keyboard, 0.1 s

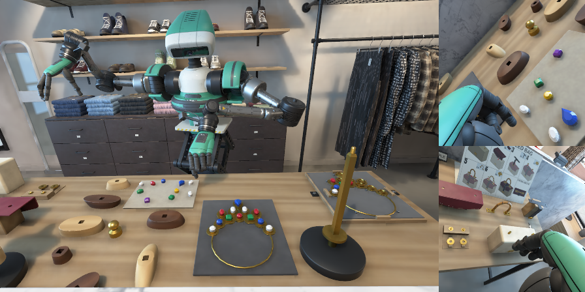R -614 110 844, 0 100 0, -61 0 -79, 96, tips 15 -12 123, 21 106 124, 4 106 125, -13 107 122, -28 104 102. L -82 355 642, 0 100 0, 30 0 95, 17, tips 15 -25 125, 16 -69 126, 6 -44 74, -10 -40 66, -22 -39 59. Base. Camera 421, -1 38 93, 100 3 0

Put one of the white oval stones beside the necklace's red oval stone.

L> a8 f5 w5 e1 x1
